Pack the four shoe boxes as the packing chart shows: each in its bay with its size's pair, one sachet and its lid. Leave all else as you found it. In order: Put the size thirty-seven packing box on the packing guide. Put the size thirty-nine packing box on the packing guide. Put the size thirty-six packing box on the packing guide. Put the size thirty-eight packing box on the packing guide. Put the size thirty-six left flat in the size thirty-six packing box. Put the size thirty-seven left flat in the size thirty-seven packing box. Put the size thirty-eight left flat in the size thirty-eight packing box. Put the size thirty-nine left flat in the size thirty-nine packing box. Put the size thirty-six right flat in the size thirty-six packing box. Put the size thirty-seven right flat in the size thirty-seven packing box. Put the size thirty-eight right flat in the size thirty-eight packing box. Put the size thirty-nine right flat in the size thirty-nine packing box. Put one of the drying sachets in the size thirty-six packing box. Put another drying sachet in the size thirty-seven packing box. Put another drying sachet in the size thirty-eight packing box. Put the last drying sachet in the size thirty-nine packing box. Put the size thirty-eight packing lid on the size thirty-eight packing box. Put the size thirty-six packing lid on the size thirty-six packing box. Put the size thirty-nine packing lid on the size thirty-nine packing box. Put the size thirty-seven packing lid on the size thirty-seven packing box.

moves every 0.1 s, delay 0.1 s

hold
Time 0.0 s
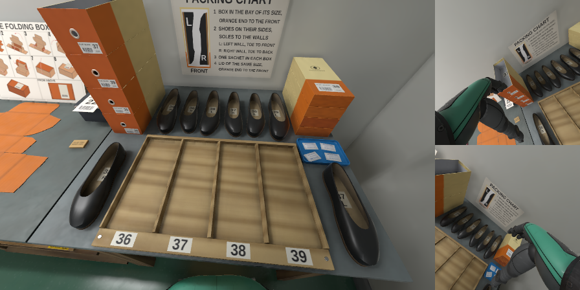C548 R531476327501600500498500600096t515488623i521606624m504606625r487607622l472604602e589479265 L436477319500600500501500400096t515512623i521394624m504394625r487393622l472396602e393487251 E499536

E496505
E487515
E482522
E485518
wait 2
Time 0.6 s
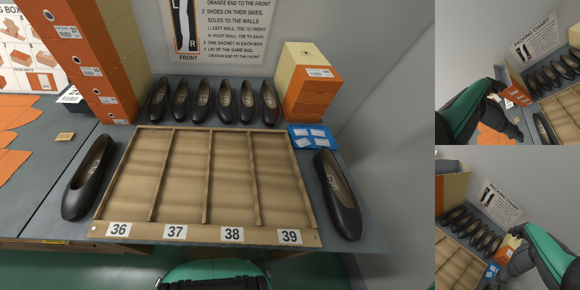C552 R526475329501600500492500600096t515488623i521606624m504606625r487607622l472604602e587477271 L431475317500600500507500400096t515512623i521394624m504394625r487393622l472396602e392485246 E496540

hold
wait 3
B499500500
B490502500
B476504500
B462506501
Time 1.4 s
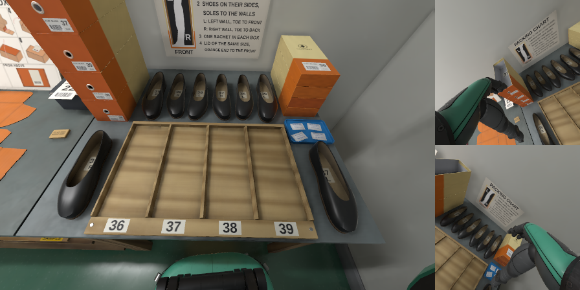C553 R525475330501600499491501600096t515488623i521606624m504606625r487607622l472604602e586477271 L430475316499600500508500400096t515512623i521394624m504394625r487393622l472396602e392485243 E495541

R499495489 B452507501
L500497492 B447508501
B448508501
B455507500
B467505500
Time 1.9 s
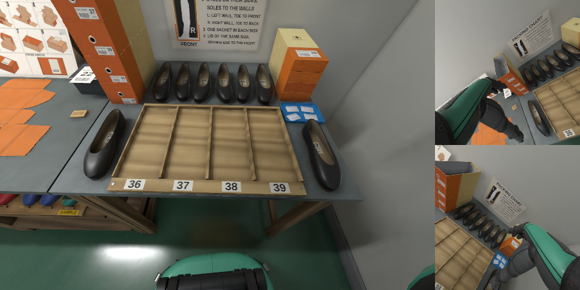C553 R524474330501600500491500600096t515488623i521606624m504606625r487607622l472604602e586477273 L430475316500600501508501400096t515512623i521394624m504394625r487393622l472396602e392485246 E495541

B482503500
hold
hold
hold
hold
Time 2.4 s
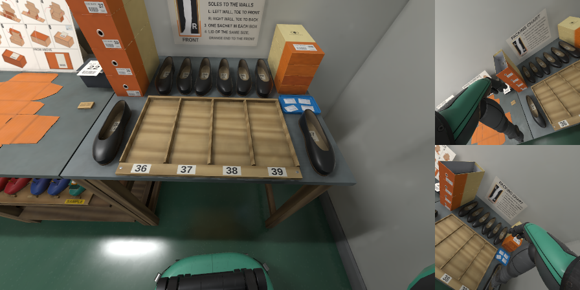C553 R525475330501600500491500600096t515488623i521606624m504606625r487607622l472604602e586477272 L430475316500600500508500400096t515512623i521394624m504394625r487393622l472396602e392485244 E495541

hold
hold
hold
hold
hold
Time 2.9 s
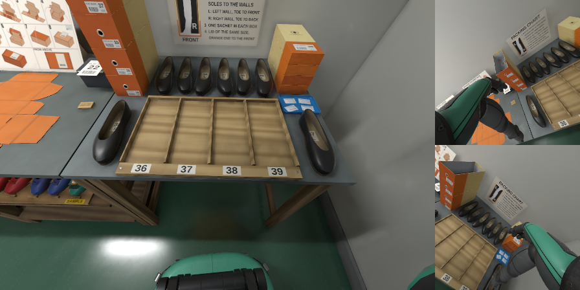C553 R524474330501600500491500600096t515488623i521606624m504606625r487607622l472604602e586477272 L430475316500600500508500400096t515512623i521394624m504394625r487393622l472396602e392485245 E495541

hold
R500496498 L500496498e500501504
R500489497e499496505 L500489497e500500511
R500481497501500500500e498491506 L501481497501500500500e501495514
R500476497e496485504 L501476497e504490514
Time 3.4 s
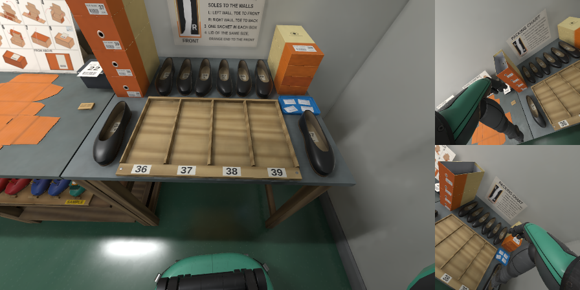C553 R524474330501600500491500600096t515488623i521606624m504606625r487607622l472604602e586478274 L430475317500600500508500400096t515512623i521394624m504394625r487393622l472396602e392487248 E495541

R500474498e494483502 L500474498e507487514
R500476499e495482501 L500477499e506486510
R500479501e497482500 L500479500e505485507
R500480501e497481499 L500480501e505485507
R500480501e497481499 L500480501e505484506
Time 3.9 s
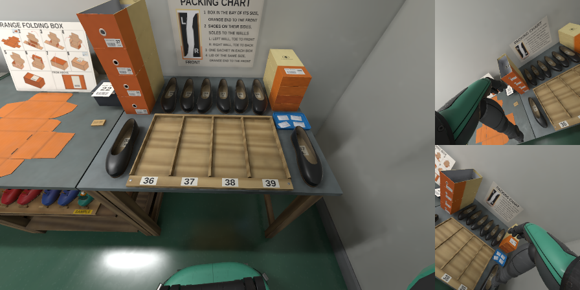C549 R524474335500600501491499600096t515488623i521606624m504606625r487607622l472604602e583482280 L430475321500600501508501400096t515512623i521394624m504394625r487393622l472396602e394493259 E495541

R500480501e498481499 L500480501e504482503
R500481501e498481499 L500480502e504480500
R500484502e499484500 L500484502e502482499
R500491503499500500500e501488502 L500491502499500500500e499487498
Re501496503 L500498502
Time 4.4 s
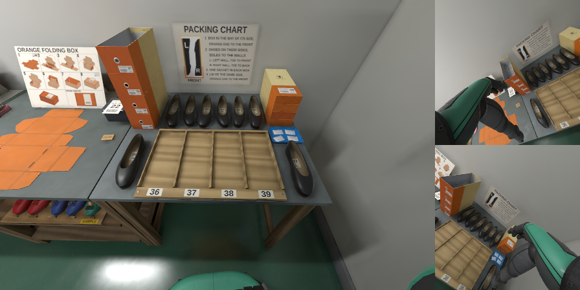C546 R523477341501600500491500600096t515488623i521606624m504606625r487607622l472604602e581486285 L429478327500600501508501400096t515512623i521394624m504394625r487393622l472396602e396497266 E495541

hold
hold
R500498500
hold
L500500501t500497501i500503501m500504500r500504500l500503502
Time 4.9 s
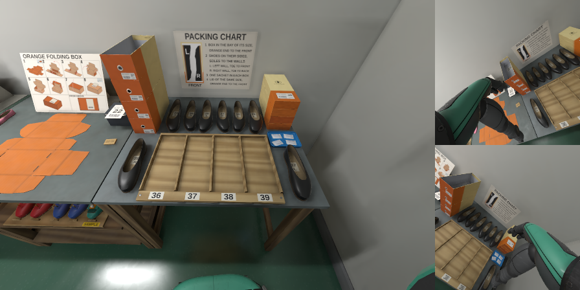C546 R523480343501600499491501600096t515488623i521606624m504606625r487607622l472604602e581488287 L429481329500600500508500400096t515512623i521394624m504394625r487393622l472396602e395499266 E495541

L498506509501501501500t500491501i500509501m500509500r500510500l500507504e498501498
L496514520502502501500t500488501i500511501m500512500r500512500l500509505e494502494
L493524533504503500500t500489500i500512500m500512500r500512500l501509504e492507496
L491532543505505500500t500489500i500511500m500512500r500512500l501510504e493513502
L489538549505506500500t500488500i500511500m500512500r500512500l501509502e495519507
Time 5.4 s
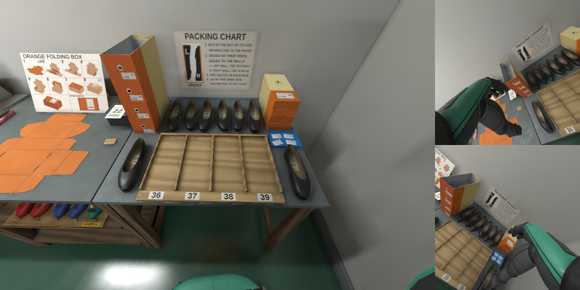C546 R523480342500600500491501600096t515488623i521606624m504606625r487607622l472604602e581488287 L428487337499600503505503400080t515500624i521406626m504406625r488405622l472405607e393500265 E495541

L489539552506505500500t500486500i500512500m500512500r500512500l500510501e498521511
L490540553506505501500t500488500i500511500m500512500r500512500l500512500e501522513
L490539553507506501500t500489500i500512500m500512500r500512500l499511500e504522516
L490539553507506501500t500491500i500512500m500512500r500512500l500512500e507521517
L489540552506505501500t500491500i500506500m500505500r500505500l500505500e510517516
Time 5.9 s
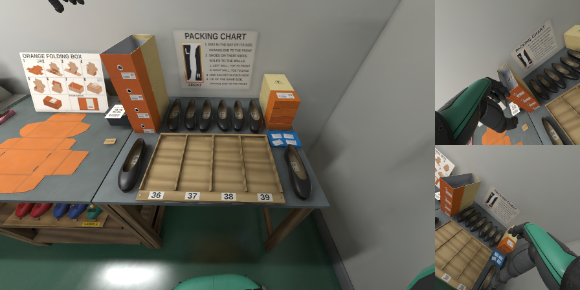C546 R523480342501600500491501600096t515488623i521606624m504606625r487607622l472604602e581488287 L422508365499599512494512401044t515483624i521424626m504424625r488424622l473422609e393511271 E495541

L490540552506505501500t500498500i500505500m500505500r500504500l500505500
L490540552507505500500t500497500r500502500
L490537551507505500500t500499500m500501500
L491534545506505501500t501491498i500506499m500502499
L494525533505504501500t500498500i500501500m500501500
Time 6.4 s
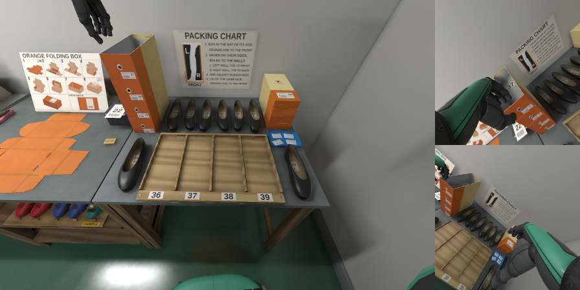C546 R523480342501600500491501600096t515488623i521606624m504606625r487607622l472604602e581487287 L416528394500598522485522404029t515476624i521432626m504432625r488432622l472430609e403519283 E495541

L497515521i500499500
L498506510
hold
L500499500501500500500
hold
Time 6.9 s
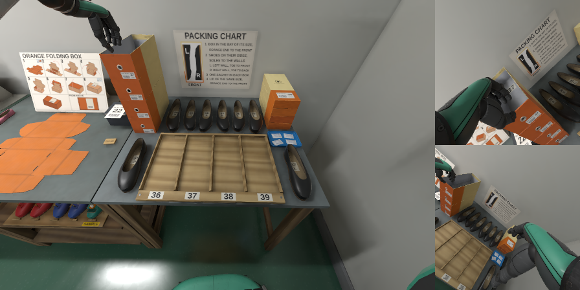C546 R523480342500600500491501600096t515488623i521606624m504606625r487607622l472604602e581487287 L414536404500597526481526405026t515474624i521433625m504433625r488432622l472430609e413520289 E495541

hold
L502504499t500496500i500504500m500504500r500504500l500504500
L503510499500501500500t500495500i500505500m500505500r500505500l500505500
L503518499t500495500i500506500m500505500r500505500l500505500
L503525499t500495500i500506500m500505500r500505500l500506500
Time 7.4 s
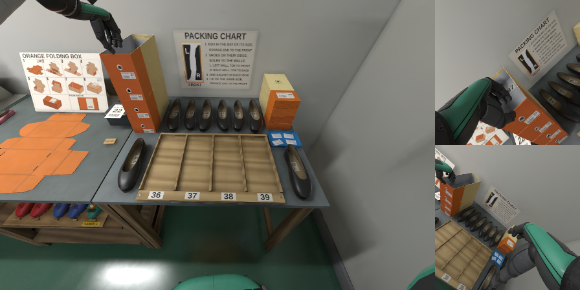C546 R523480342500600499491501600096t515488623i521606624m504606625r487607622l472604602e581488287 L415538404500596527480526405021t515471624i521435626m504436625r488435622l472433609e412522288 E495541

L502530499t500496500i500506500m500505500r500505500l500506500
L501531500t500496500i500506500m500505500r500505500l501506500
L500526500t500495500i500506500m500505500r500505500l501506500e494510497
L500519499t500495500i500506500m500505500r500505500l500506500
L501510499t500495500i500506500m500505500r500505500l500505500
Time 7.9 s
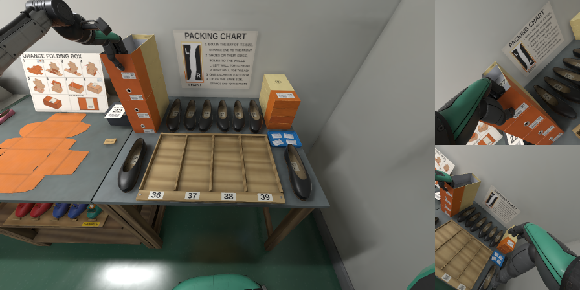C546 R523480342501600499491501600096t515488623i521606624m504606625r487607622l472604602e581488287 L416554404501596526480526406006t515465625i521444626m504443626r488442622l473441609e407530286 E495541

Lt500498499i500502499m500501499r500507500l500506500
L500501500t500491496i499506497m500501498
Lt502483493i499509496m500502498
Lt502480492i499511495m500504498
L500499500t502482493
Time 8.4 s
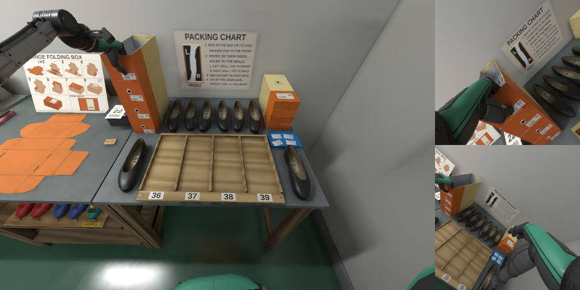C546 R523480343500600499491501600096t515488623i521606624m504606625r487607622l472604602e581488287 L416557404501596526480526405000t515460623i521447626m504447624r487450622l472449609e406532286 E495541

Li499513495r501504498
L500498500500501500500l500501500
L500493500
L501488499
L507482495
L514479490
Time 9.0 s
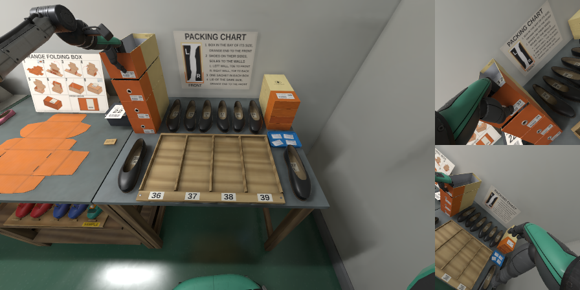C546 R523480343501600499491501600096t515488623i521606624m504606625r487607622l472604602e581488287 L416555404501597526479526406000t516460623i520447626m504448624r488451622l472450610e407531286 E495541

L526482482
L538488473
L546495467e479500484
L548504464
L544517465
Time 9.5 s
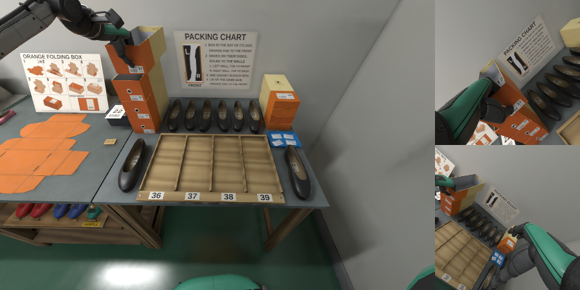C546 R523480343500600499491501600096t515488623i521606624m504606625r487607622l472604602e581488287 L432547393501596527479526406000t516460623i520447626m504448624r488451622l472450610e398530280 E495541

L538530467
L532542468
L529548468500500500500
L528550468e493516491
L528549468
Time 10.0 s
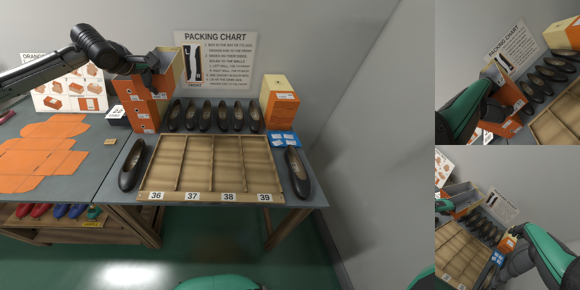C546 R523480343500600499491501600096t515488623i521606624m504606625r487607622l472604602e581488287 L452564375500596527480526406000t516460623i520447626m504448624r488451622l472450610e392537274 E495541

L529544465
L531537460
L533528455
L534522452e503512500
L534519452e506511503
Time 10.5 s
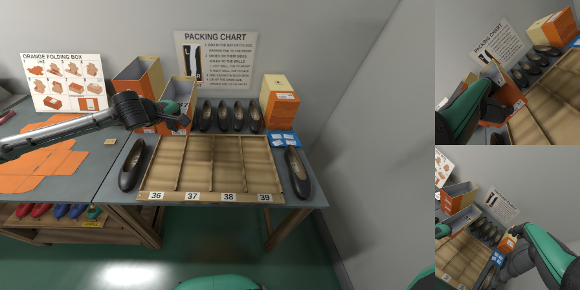C546 R523480343501600499491501600096t515488623i521606624m504606625r487607622l472604602e581488287 L468586354501596527480526406000t516460623i520447626m504448624r488451622l472450610e391546271 E495541

L532516455e508513505
L524511466t501483493m500504498
L515507478
L507503489
hold
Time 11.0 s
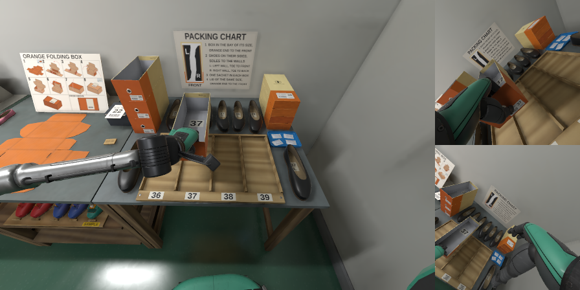C546 R523480342500600499491501600096t515488623i521606624m504606625r487607622l472604602e581488287 L482594334501596527480526406000t515460623i520447626m504449624r488451622l472450610e394552272 E495541

hold
hold
L501504495
L501511490
L500523485
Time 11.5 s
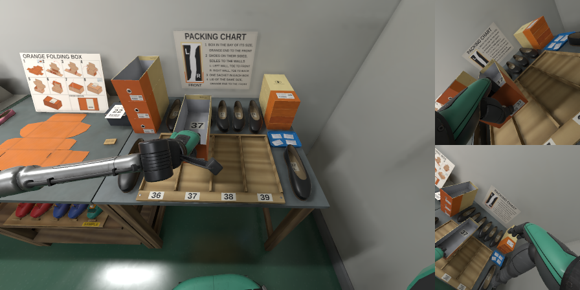C546 R523480342501600500491501600096t515488623i521606624m504606625r487607622l472604602e581488287 L483595332501596526479526406000t515460623i520447626m504449624r488451622l472450610e394553272 E495541

L500532483
L500537483e501515493
L500537486e501514493
L500533491e502513494
L500526495e503510496
